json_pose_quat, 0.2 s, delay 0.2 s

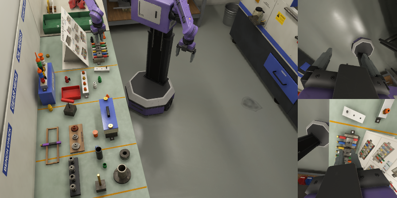R 509 -179 189, 0 0 -100, 92 -40 0, 24. L 380 431 246, 0 0 -100, 0 -100 0, 94. Base. Camera 1646 858 1351, -57 -30 -76, -52 85 6
{"right": {"position": [0.509, -0.179, 0.189], "rotation": [0.000, -0.837, -0.546, 0.002], "gripper": 0.024}, "left": {"position": [0.380, 0.431, 0.246], "rotation": [0.001, -1.000, 0.000, 0.000], "gripper": 0.094}, "base": [0.000, 0.000, 0.000]}

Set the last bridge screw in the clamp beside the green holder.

{"right": {"position": [0.566, -0.095, 0.170], "rotation": [0.000, -0.582, -0.813, -0.002]}, "left": {"rotation": [0.000, -1.000, 0.000, 0.000]}}
